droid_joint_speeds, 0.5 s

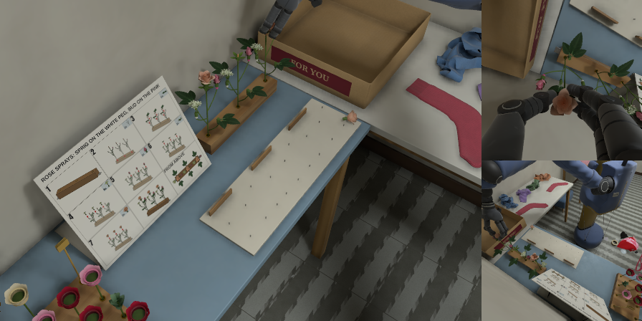R joints 31 130 -59 68 -55 39 6, 220 -1184 253, 31 -24 -92, 60 80 0, 16, tips 0 -20 177, 15 18 178, -15 20 178. Torso joints 472. Base. Camera 730 -60 1183, -22 -58 -78, -94 35 0

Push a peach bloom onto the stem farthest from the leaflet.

[-0.33, -0.03, 0.06, -0.20, -0.11, 0.25, -0.10, 0.91, 0.000, 0.000, 0.000, 0.000, 0.000, 0.000, 0.000, 0.000, 0.000, 0.000, 0.000, 0.000, 0.000]
